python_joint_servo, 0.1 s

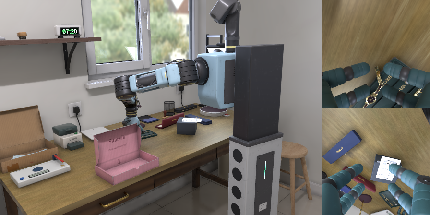R joints 70 60 -62 126 -97 92 91, 423 -181 241, 17 14 -97, -87 50 -8, 39, tips 19 -28 131, 19 27 131, -19 28 131, -19 -28 131. L joints 72 52 -97 84 -100 69 70, 493 307 20, -3 2 -100, 81 58 -1, 17, tips 19 17 108, 19 -16 108, -19 -16 108, -19 16 108. Torso joints 687. Base. Camera -914 927 584, 84 -48 -25, -51 -86 -3
right.servo_j([1.226, 1.055, -1.088, 2.196, -1.692, 1.605, 1.595])
right.gripper.move(0.039)
right.move_thumb(0.019, -0.028, 0.131)
right.move_index(0.019, 0.027, 0.131)
right.move_middle(-0.019, 0.028, 0.131)
right.move_ring(-0.019, -0.028, 0.131)
left.servo_j([1.255, 0.911, -1.700, 1.462, -1.738, 1.207, 1.216])
left.gripper.move(0.017)
left.move_thumb(0.019, 0.017, 0.108)
left.move_index(0.019, -0.016, 0.108)
left.move_middle(-0.019, -0.016, 0.108)
left.move_ring(-0.019, 0.016, 0.108)
torso.move(0.687)
base.move(0.000, 0.000, 0.000)

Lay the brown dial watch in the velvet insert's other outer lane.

right.gripper.move(0.040)
right.move_index(0.019, 0.028, 0.131)
left.servo_j([1.231, 0.891, -1.693, 1.435, -1.745, 1.209, 1.447])
left.gripper.move(0.016)
left.move_thumb(0.019, 0.017, 0.109)
left.move_index(0.019, -0.017, 0.109)
left.move_middle(-0.019, -0.017, 0.109)
left.move_ring(-0.019, 0.017, 0.109)
